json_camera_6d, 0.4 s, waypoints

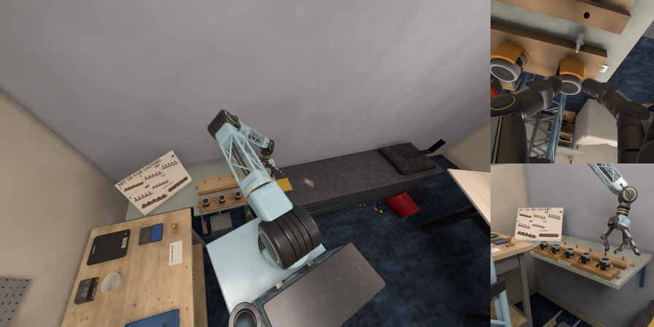R 166 114 1259, 7 88 48, 92 -24 31, 24, tips 0 -25 175, 30 125 157, 0 23 178, -30 125 157. Base. Camera 2048, 0 -61 -79
{"arm": {"position": [0.166, 0.114, 1.259], "rotation": [-0.386, -0.418, 0.822, 0.920, -0.238, 0.312], "gripper": 0.024, "thumb": [0.000, -0.025, 0.175], "index": [0.030, 0.125, 0.157], "middle": [0.000, 0.023, 0.178], "ring": [-0.030, 0.125, 0.157]}, "base": [0.000, 0.000, 0.000]}

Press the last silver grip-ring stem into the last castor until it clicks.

{"arm": {"position": [0.164, 0.123, 1.293], "rotation": [-0.161, -0.414, 0.896, 0.987, -0.084, 0.138], "gripper": 0.025, "thumb": [0.000, -0.026, 0.175], "index": [0.030, 0.124, 0.158], "middle": [0.000, 0.023, 0.178], "ring": [-0.030, 0.125, 0.157]}, "base": [0.000, 0.000, 0.000]}
